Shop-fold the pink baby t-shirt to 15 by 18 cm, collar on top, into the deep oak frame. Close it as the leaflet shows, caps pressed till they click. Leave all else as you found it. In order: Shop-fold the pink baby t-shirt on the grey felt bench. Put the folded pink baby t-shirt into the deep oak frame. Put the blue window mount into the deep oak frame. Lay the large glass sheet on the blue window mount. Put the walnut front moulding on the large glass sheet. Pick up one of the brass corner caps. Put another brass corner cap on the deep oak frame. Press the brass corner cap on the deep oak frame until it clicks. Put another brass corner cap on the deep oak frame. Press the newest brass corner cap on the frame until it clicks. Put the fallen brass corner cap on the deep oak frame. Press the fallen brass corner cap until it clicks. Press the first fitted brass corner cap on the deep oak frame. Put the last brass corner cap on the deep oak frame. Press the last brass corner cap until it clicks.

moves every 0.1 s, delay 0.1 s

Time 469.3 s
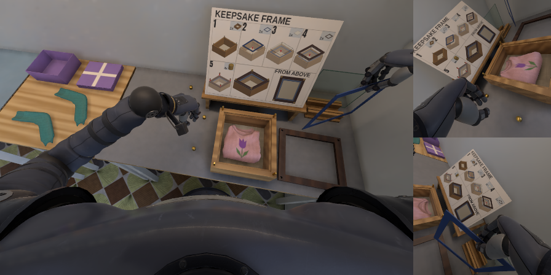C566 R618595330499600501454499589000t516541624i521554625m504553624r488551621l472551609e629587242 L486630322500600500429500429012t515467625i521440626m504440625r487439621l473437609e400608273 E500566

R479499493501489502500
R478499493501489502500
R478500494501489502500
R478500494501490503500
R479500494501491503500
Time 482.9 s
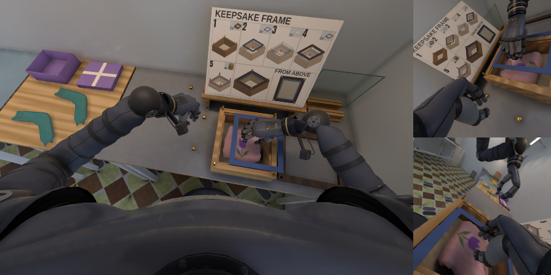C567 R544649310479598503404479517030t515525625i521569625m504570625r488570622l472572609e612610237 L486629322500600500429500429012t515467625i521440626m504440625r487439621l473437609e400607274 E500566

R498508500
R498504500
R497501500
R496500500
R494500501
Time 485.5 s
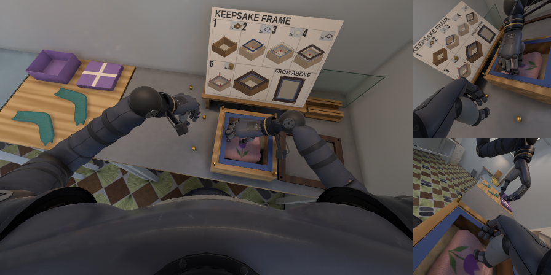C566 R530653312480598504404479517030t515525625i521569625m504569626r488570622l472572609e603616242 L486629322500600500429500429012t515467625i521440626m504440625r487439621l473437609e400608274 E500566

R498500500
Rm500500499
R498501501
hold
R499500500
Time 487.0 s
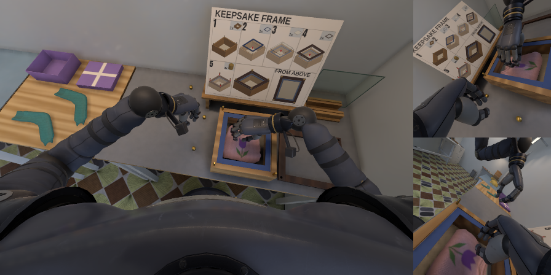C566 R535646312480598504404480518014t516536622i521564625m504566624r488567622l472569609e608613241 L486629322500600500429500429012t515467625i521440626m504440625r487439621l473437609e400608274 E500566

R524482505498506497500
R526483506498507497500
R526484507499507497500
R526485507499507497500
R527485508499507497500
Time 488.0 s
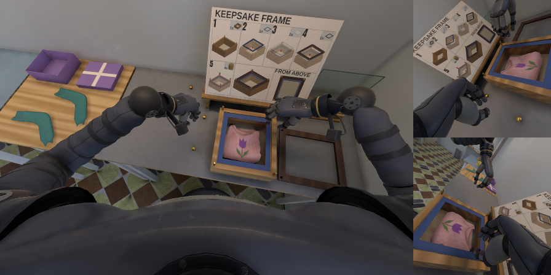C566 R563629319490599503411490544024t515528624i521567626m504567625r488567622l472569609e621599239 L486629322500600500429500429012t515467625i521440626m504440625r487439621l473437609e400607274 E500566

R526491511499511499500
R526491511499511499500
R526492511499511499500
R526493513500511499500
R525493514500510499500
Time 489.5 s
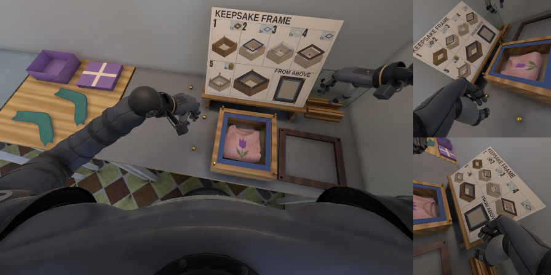C566 R605615338498600501448498585024t515528624i521567626m504567625r488567622l472569609e630587242 L486629322500600500429500429012t515467625i521440626m504440625r487439621l473437609e400608274 E500566

R526492512499511499500
R526493513500511499500
R525495514500512499500
R525495515500512500500
R525495515500512500500
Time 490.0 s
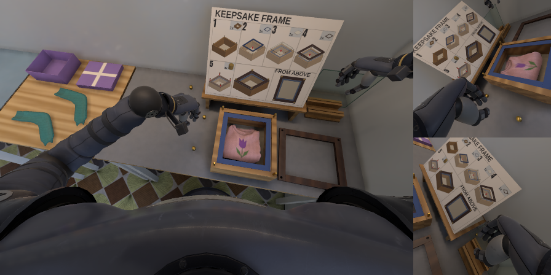C566 R620611345500600500467500594024t515528624i521567626m504567625r488567622l472569609e631583247 L486629322500600500429500429012t515467625i521440626m504440625r487439621l473437609e400608274 E500566

R525495516501512499500
R524496516501512499500
R522497518500511500500
R521498520500511500500
R519500523500510499500
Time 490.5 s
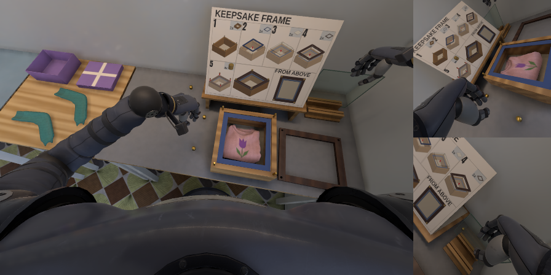C566 R633609354500600500488500599024t515528624i521567626m504567625r488567622l472569609e631581254 L486629322500600500429500429012t515467625i521440626m504440625r487439621l473437609e400608274 E500566

R517502525500509499500
R515503526501507500500
R510506521501505500500
R506509515500504499500
R504509509
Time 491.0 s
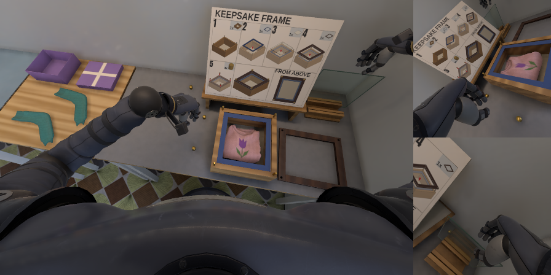C567 R641610366499600500503500600024t515528624i521567626m504567625r488567622l472569609e626582267 L486629322500600500429500429012t515467625i521440626m504440625r487439621l473437609e400607273 E500566

R502507505
R500504502
hold
hold
hold
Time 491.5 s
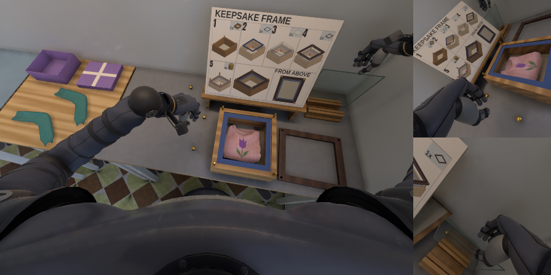C566 R642613369500600499505501600024t515528624i521567626m504567625r488567622l472569609e624583270 L486629322500600500429500429012t515467625i521440626m504440625r487439621l473437609e400608274 E500566

R500504500t500502500i500498500m500499500r500497500l500497500
R500508500t501507499i500495499m500498499
R500510500t500502500i500498500m500499500
R500510500t501506499i500496499m500498500
R500510500t500499500i500499500m500500501
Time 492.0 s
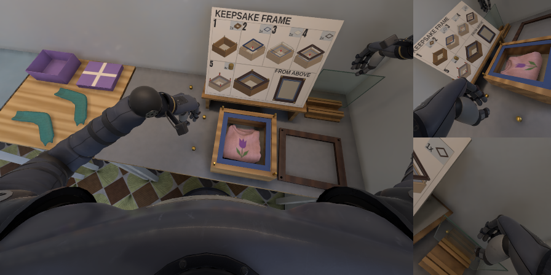C566 R642617369500600499505501600018t515532624i521563625m504565625r488564622l472566609e624584270 L486629322500600500429500429012t515467625i521440626m504440625r487439621l473437609e400607274 E500566

R500510499t500505499i500497499m500498499
R500510499t499497501i500501501m500499500
R500509500
R500506500
Ri500501500
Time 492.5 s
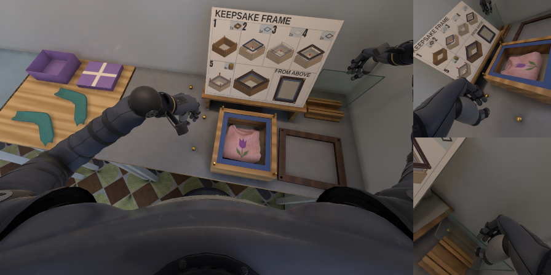C566 R643622369500600499505501600017t515531624i521563626m504564625r488564622l472566609e623586269 L486629322500600500429500429012t515467625i521440626m504440625r487439621l473437609e400608274 E500566

hold
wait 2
Rt500505500i500495500m500496500r500495500l500496500
Ri500494500m500495500r500494500l500495500
Rt500505500i500494500m500495500r500494500l500495500
Rt500505500i500493500m500495500r500494500l500495500
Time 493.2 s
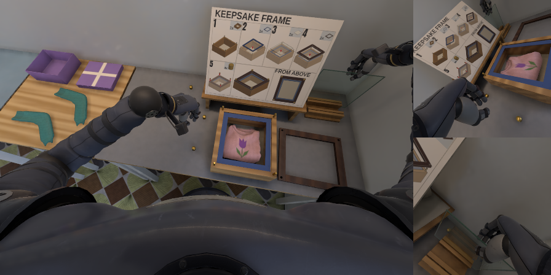C566 R643622369500600499505501600010t515534625i521559626m504560625r488559622l472562609e623586269 L486629322500600500429500429012t515467625i521440626m504440625r487439621l473437609e400607274 E500566

Rt500505500i500494500m500495500r500494500l500495500
Rt500505500i500494500m500495500r500494500l500495500
Rt500502500i500497499m500494500l500495500
Rt501510496i499492497m500498498r500495499l500493500
Rt502520491i499488494m500497497
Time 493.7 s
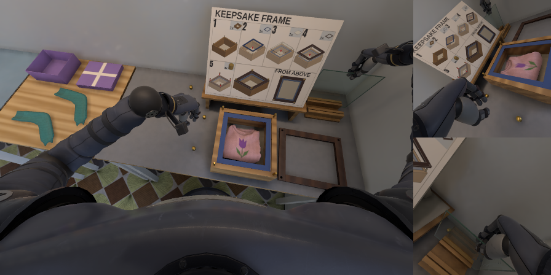C566 R643622369500600500505500600000t515538625i521553626m504552626r488551622l472555609e623586269 L486629322500600500429500429012t515467625i521440626m504440625r487439621l473437609e400607274 E500566

Rt504529486i499484492m500496496
Rt503527487r501496498
Ri497483493
Rm501497499
Ri491483492
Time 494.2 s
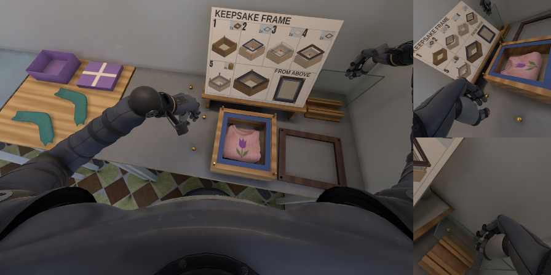C566 R643622369500600500505500600000t519540624i528552626m504551623r488549621l472550609e623586269 L486629322500600500429500429012t515467625i521440626m504440625r487439621l473437609e400608274 E500566

Rt498527487i491483492
hold
hold
hold
R500499500
R500498500
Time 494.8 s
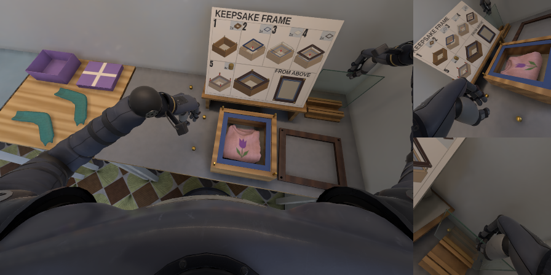C567 R642622369500600499505501600000t515541624i521553626m505552624r488550622l472550609e623586269 L486629322500600500429500429012t515467625i521440626m504440625r487439621l473437609e400607274 E500566

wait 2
R500496500
R500494500
R500491500
R500490499
R499487499
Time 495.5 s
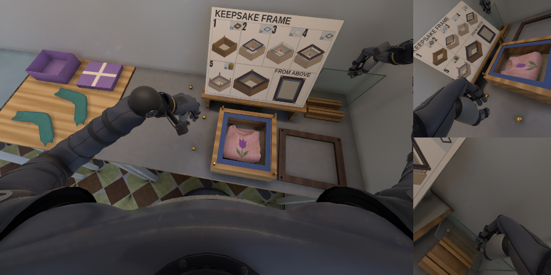C567 R642620369500600499505501600000t515541624i521553626m505552624r488550622l472550609e623585269 L486629322500600500429500429012t515467625i521440626m504440625r487439621l473437609e400607273 E500566

R499486500t502525488m500497499r501495497
R500487500
R500488499
R500487499
R500487500r500497498
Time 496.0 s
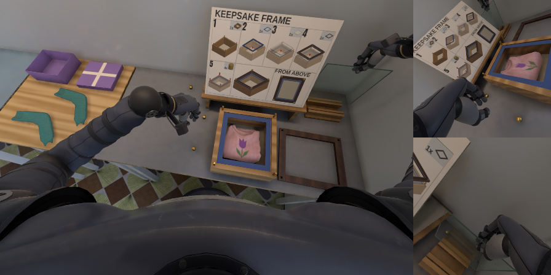C567 R642614369500600499505501600000t516541624i521553626m505552624r488549621l472550609e624583270 L486629322500600500429500429012t515467625i521440626m504440625r487439621l473437609e400607273 E500566

R499487500
R499488500
R499489500
R500491499
R500493499
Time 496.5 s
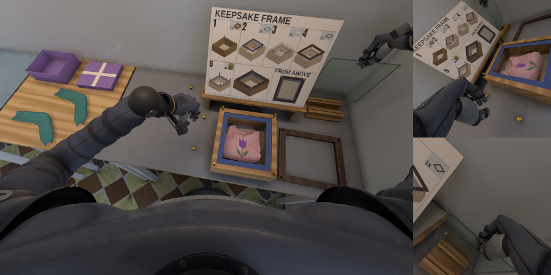C567 R642609369500600499505501600000t515541624i521553626m505552624r488549621l472550609e625581271 L486629322500600500429500429012t515467625i521440626m504440625r487439621l473437609e400607273 E500566

R500495500
hold
hold
hold
hold
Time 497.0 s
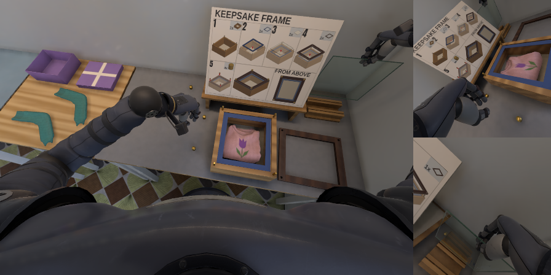C567 R642607369500600499505500600000t515541624i521553626m505552624r488549621l472550609e625580271 L486629322500600500429500429012t515467625i521440626m504440625r487439621l473437609e400607273 E500566

R499499499
Rt501525488i498481491m500498499
R499499499
hold
hold
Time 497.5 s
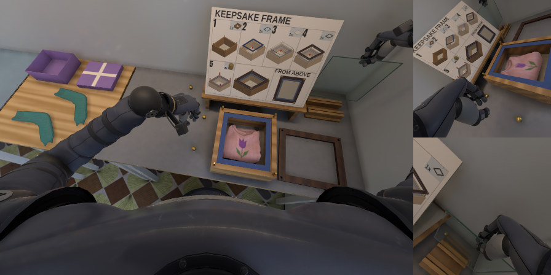C567 R642607369500600499505501600000t515541624i521553626m504552624r488550621l472550609e625581271 L486629322500600500429500429012t515467625i521440626m504440625r487439621l473437609e400607274 E500566

hold
R499496496
R498493492500499500500
R498490487
R497488483500499500500
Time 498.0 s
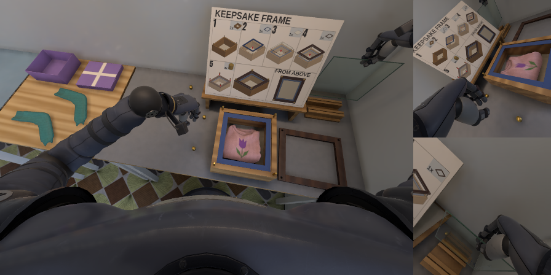C567 R642606367500600500504500600000t515541624i521553626m504552624r488550621l472550609e626580269 L486629322500600500429500429012t515467625i521440626m504440625r487439621l473437609e400607273 E500566

R496487480500498500500
R495488479500498500500
R495489477500497501500
R494490477500497501500
R493491478500496500500
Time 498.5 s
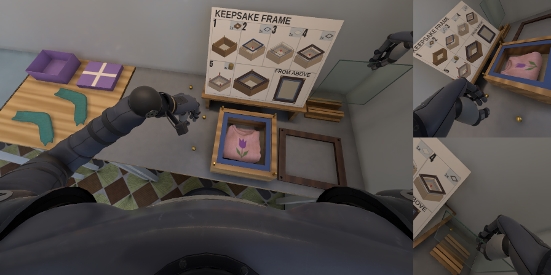C567 R640600357500600500501500600000t515541624i521553626m504552624r488550621l472550609e631578259 L486629322500600500429500429012t515467625i521440626m504440625r487439621l473437609e400607273 E500566

R492492480499494500500
R492493482499493500500
R491495484500493500500
R490496486500493500500
R489496487500492501500t501525488i498480491m500499500
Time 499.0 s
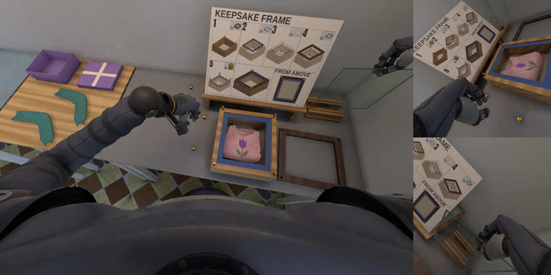C567 R636597347501600500490500600000t515541624i521553626m504552624r488550621l472550609e634576249 L486629322500600500429500429012t515467625i521440626m504440625r487439621l473437609e400607274 E500566

R489496487500491500500
R489496488499491500500
R489496489499491500500
R489497489500491500500
R488497489500491500500
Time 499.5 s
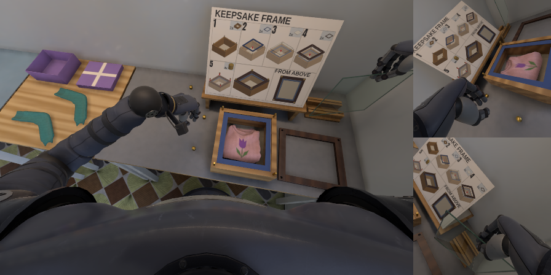C567 R630595340500600500475500597000t515541624i520553626m504553625r488550621l472550609e634577245 L486629322500600500429500429012t515467625i521440626m504440625r487439621l473437609e400607274 E500566

R487497490500491501500
R485497491500491501500
R485498491500491500500
R484498492500491500500
R484498492500490501500
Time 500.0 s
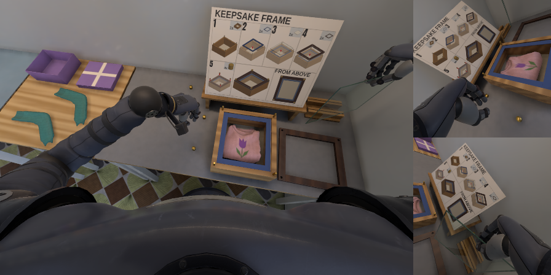C567 R623595335500600501459499591000t515541624i520553626m504553625r488550621l472550609e633580243 L486629322500600500429500429012t515467625i521440626m504440625r487439621l473437609e400607274 E500566

R483498492500490501500
R483498492500491501500
R482498493500491501500
R482498494500492501500
R482498494500492501500
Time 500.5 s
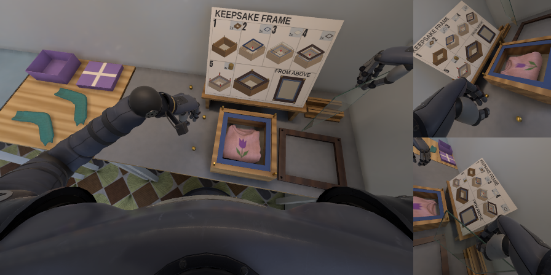C567 R614594331498600501443498582000t515541624i520553626m504553625r488550621l472550609e632582242 L486629322500600500429500429012t515467625i521440626m504440625r487439621l473437609e400607274 E500566

R483498492501492501500
R484497491501492501500
R484497491500492501500
R484497492500493501500
R484497492500493501500
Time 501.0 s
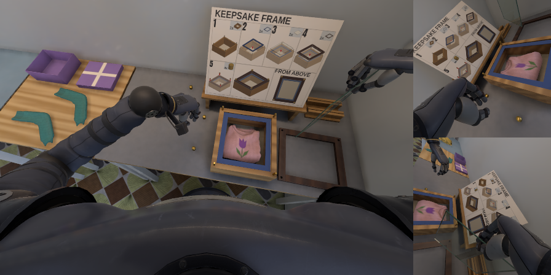C566 R605593327497600501432497573000t515541624i520553626m504553625r488550621l472550609e631583242 L486629322500600500429500429012t515467625i521440626m504440625r487439621l473437609e400607274 E500566

R484497492501493501500
R485498492501493501500
R485500492501493502500
R485500493501493502500
R485499493501492502500
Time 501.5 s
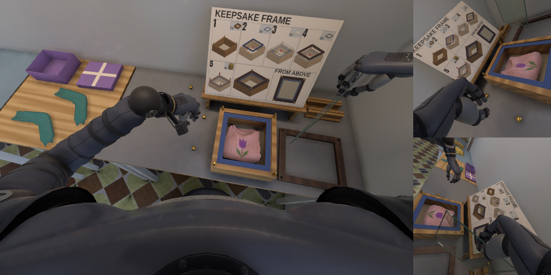C566 R597593323495600502423494563000t515541624i520553626m504553625r488550621l472550609e630585242 L486629322500600500429500429012t515467625i521440626m504440625r487439621l473437609e400607274 E500566

R485499492500492501500
R484499492500492501500
R484498492500491501500
R484498493501491501500
R484499494501491501500
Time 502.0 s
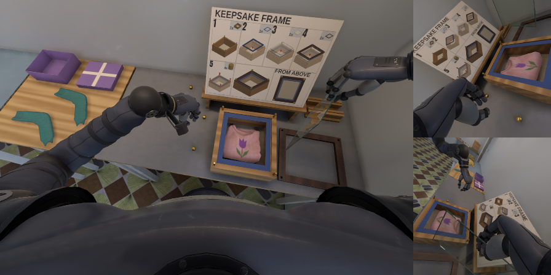C566 R588593319492600502414492551000t515541624i520553626m504553625r488550621l472550609e630587243 L486629322500600500429500429012t515467625i521440626m504440625r487439621l473437609e400607274 E500566

R483499494501491501500
R483498494500491501500
R482498495500491501500
R482499495501491501500
R481499495501492501500
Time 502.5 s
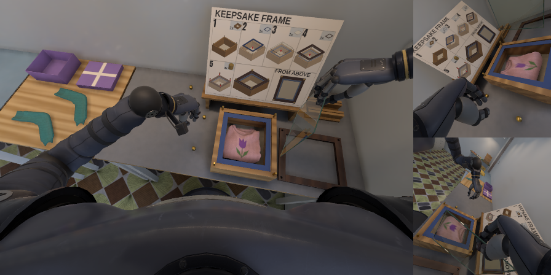C566 R579593316490600502407490535000t515541624i520553626m504553625r488550621l472550609e629586246 L486629322500600500429500429012t515467625i521440626m504440625r487439621l473437609e400607274 E500566

R480499496501492501500
R479500497501492501500t502524489i499479490m500498499
R478500497500492502500
R477500497500492502500
R477500497501492502500
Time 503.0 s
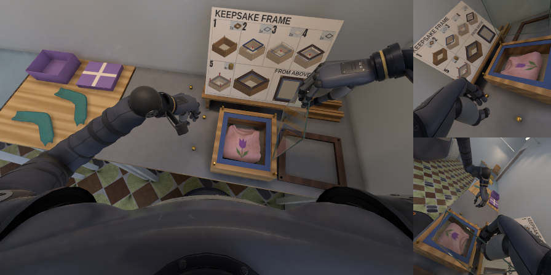C566 R568593314488599501403488521000t515541624i520553626m504553625r488550621l472550609e628587251 L486629322500600500429500429012t515467625i521440626m504440625r487439621l473437609e400607274 E500566

R477501498501493503500
R478501498501494503500
R477501499501494503500
R477500500501495503500
R477501500500497503500
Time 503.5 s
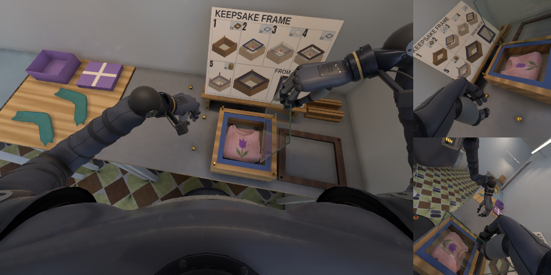C566 R556594313484599501402484507000t515541624i520553626m504553625r488550621l472550609e624591258 L486629322500600500429500429012t515467625i521440626m504440625r487439621l473437609e400608274 E500566

R477502501500498503500
R477502501501499504500
R478503501501499505500
R481506501501499506500
R486508501501500506500
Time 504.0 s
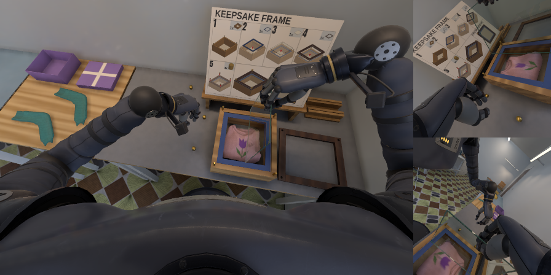C567 R543596314477597501403477503000t515541624i520553626m504553625r488550621l472550609e619596264 L486629322500600500429500429012t515467625i521440626m504440625r487439621l473437609e400607274 E500566

R492510501501500506500
R497510500501500506500
R499508500501500505500
R499505499501500503500
hold
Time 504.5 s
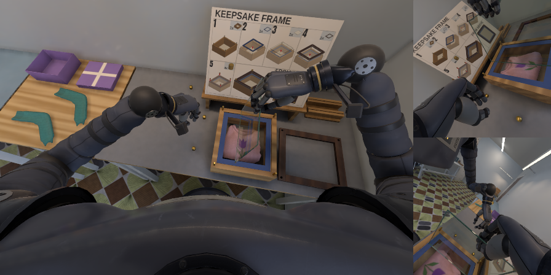C566 R538601314468595502405467503000t515541624i520553626m504553625r488550621l472550609e616602260 L486629322500600500429500429012t515467625i521440626m504440625r487439621l473437609e400607274 E500566

hold
R500499500
Rt501524489i499479489r501497499
hold
R500499500500500501500m500499500l500498499
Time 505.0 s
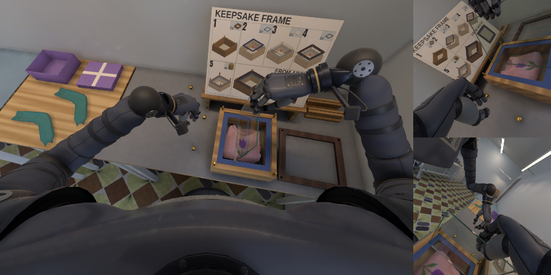C567 R538601314467594503406467502000t515541624i520553626m504553625r488550621l472550609e615602259 L486629322500600500429500429012t515467625i521440626m504440625r487439621l473437609e400607274 E500566

R500500499500500502500
R500501499500500503500
R501501499501500504500
R501501499501500505500
R501502499501499505500
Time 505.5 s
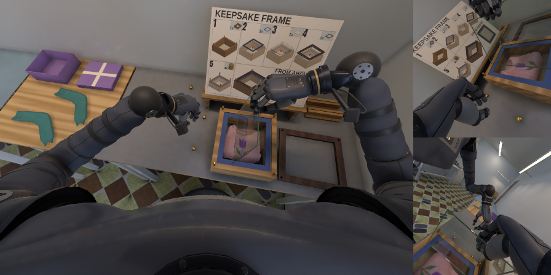C567 R538602314463593503407463502000t515541624i521553626m504553625r488550621l472549609e615603257 L486629322500600500429500429012t515467625i521440626m504440625r487439621l473437609e400607274 E500566

R500502499500499505500i498479490l502499500
R500502500500500505500
R500502499501500505500
R501502499501500505500
R501502499501500504500
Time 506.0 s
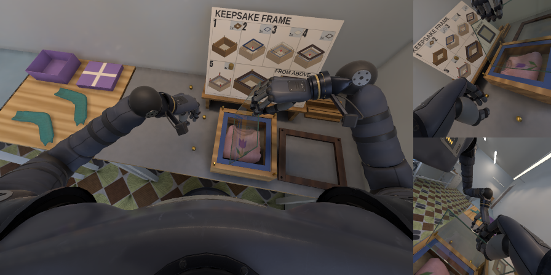C567 R538603314454589504411454501000t515541624i521553626m504553625r488550621l473550610e614606252 L486629322500600500429500429012t515467625i521440626m504440625r487439621l473437609e400607273 E500566

R500501499500500504500
hold
R500500500500500502500
hold
hold
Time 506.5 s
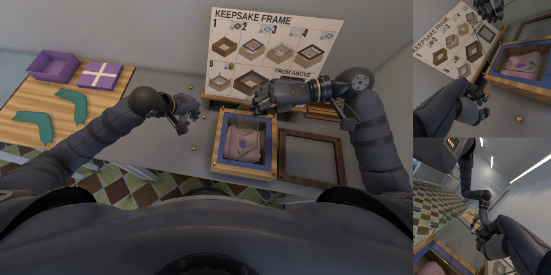C567 R538604314449586504414449501000t515541624i521553626m504553625r488550621l473550610e612608250 L486629322500600500429500429012t515467625i521440626m504440625r487439621l473437609e400607274 E500566

hold
R500499499501499500500
hold
hold
R500500499501500500500
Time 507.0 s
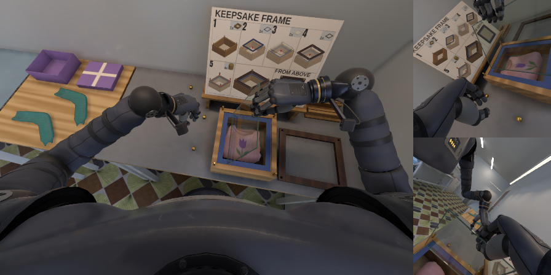C567 R538604314449586505414449500000t515541624i521553626m504553625r488550621l473550610e612608250 L486629322500600500429500429012t515467625i521440626m504440625r487439621l473437609e400607274 E500566

hold
R500500499501500500500
hold
hold
hold
